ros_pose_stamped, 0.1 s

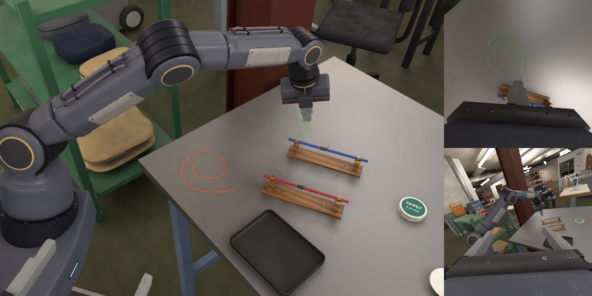R 378 -71 1159, -3 100 -9, 98 1 -20, 110. L 576 569 912, 17 18 -97, 97 15 20, 0. Camera 582 -256 1595, -19 68 -71, 96 27 0
right_pose: {position: {x: 0.3784, y: -0.0706, z: 1.1585}, orientation: {x: -0.564, y: -0.475, z: -0.420, w: 0.529}}
right_gripper: {position: 0.1100}
left_pose: {position: {x: 0.5764, y: 0.5685, z: 0.9123}, orientation: {x: 0.638, y: 0.759, z: 0.126, w: 0.009}}
left_gripper: {position: 0.0000}

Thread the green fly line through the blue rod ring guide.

right_pose: {position: {x: 0.3783, y: -0.0705, z: 1.1585}, orientation: {x: -0.564, y: -0.475, z: -0.420, w: 0.529}}
left_pose: {position: {x: 0.5760, y: 0.5612, z: 0.9123}, orientation: {x: 0.576, y: 0.802, z: 0.157, w: 0.014}}
left_gripper: {position: 0.0001}
